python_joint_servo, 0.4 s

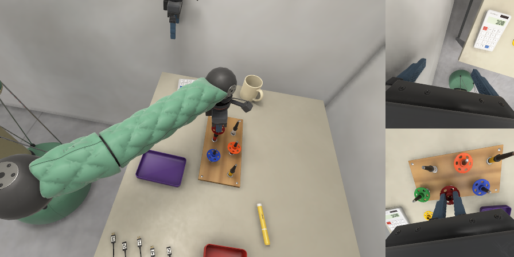R joints 90 13 -89 58 -98 84 -134, 1027 9 109, 16 0 -99, 0 -100 0, 17. L joints 129 -17 137 95 50 61 129, 811 437 200, 0 0 -100, 0 -100 0, 110. Torso joints 627. Camera 919 -429 728, 2 56 -83, 99 8 8
right.servo_j([1.564, 0.219, -1.556, 1.019, -1.703, 1.459, -2.336])
right.gripper.move(0.017)
left.servo_j([2.260, -0.300, 2.388, 1.657, 0.871, 1.058, 2.251])
left.gripper.move(0.110)
torso.move(0.627)

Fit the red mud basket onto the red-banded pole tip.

right.servo_j([1.531, 0.217, -1.570, 1.014, -1.720, 1.423, -2.335])
right.gripper.move(0.000)
